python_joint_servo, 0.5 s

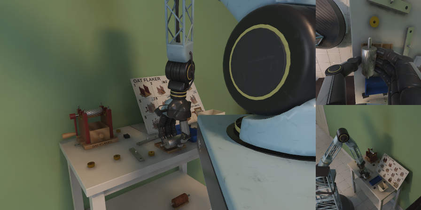R joints 63 32 -10 134 48 11 -68, 227 -468 842, 9 -11 -99, 63 -76 14, 33, tips 0 -28 176, 30 28 178, 0 28 178, -30 28 178. Torso joints 506. Base. Camera 216 295 1155, 9 -97 -22, -100 -9 -4
arm.servo_j([1.100, 0.553, -0.176, 2.331, 0.845, 0.187, -1.191])
arm.gripper.move(0.033)
arm.move_thumb(0.000, -0.028, 0.176)
arm.move_index(0.030, 0.028, 0.178)
arm.move_middle(0.000, 0.028, 0.178)
arm.move_ring(-0.030, 0.028, 0.178)
torso.move(0.506)
base.move(0.000, 0.000, 0.000)

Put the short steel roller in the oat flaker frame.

arm.servo_j([0.810, 0.413, -0.350, 2.333, 0.807, 0.199, -1.003])
arm.gripper.move(0.018)
arm.move_thumb(0.000, -0.001, 0.164)
arm.move_index(0.030, 0.012, 0.173)
arm.move_middle(0.000, 0.013, 0.174)
arm.move_ring(-0.030, 0.013, 0.174)
torso.move(0.507)
